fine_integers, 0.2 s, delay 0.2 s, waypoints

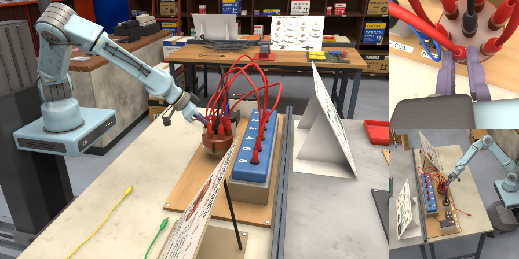R 680 -57 146, 64 29 -71, 43 -90 2, 14. Base. Camera 943 -998 575, -27 86 -43, 96 29 -3
67972,-5664,14640,-27010,-6133,-11217,1366,0,0,0

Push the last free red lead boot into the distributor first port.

67972,-5664,12840,-27088,-6124,-11010,0,19,1,2
